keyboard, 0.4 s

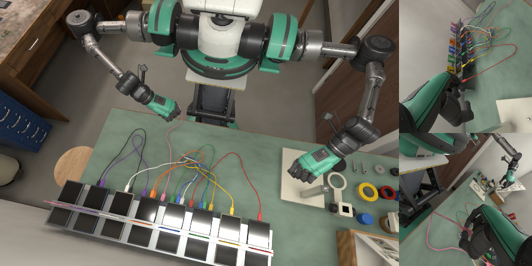R -126 719 404, 2 100 -10, 99 -3 -12, 2, tips 18 34 106, 18 58 108, 7 45 62, -10 43 56, -22 42 51. L 342 678 154, 8 93 -36, 98 0 22, 14, tips 17 -27 106, 17 -67 107, 6 -44 74, -10 -40 66, -22 -40 59. Base. Camera 909, 0 91 42, 100 0 0

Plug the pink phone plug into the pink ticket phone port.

R> a23 r1 w1 e1 x2
